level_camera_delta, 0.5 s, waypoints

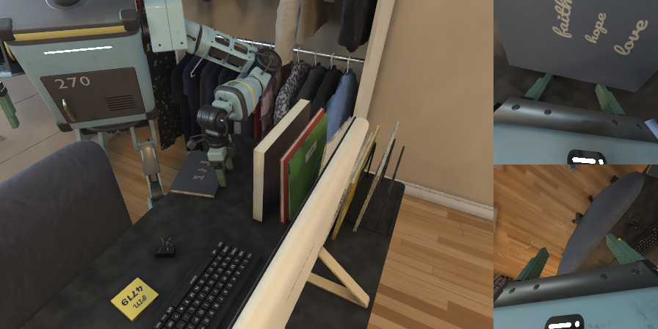R -546 357 595, 0 100 0, 96 0 28, 110. L -70 700 857, 15 99 -3, 18 0 98, 80. Camera 716, 0 61 79, 100 0 0

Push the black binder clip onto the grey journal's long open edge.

R500500500500500500500 L500488500500499500500
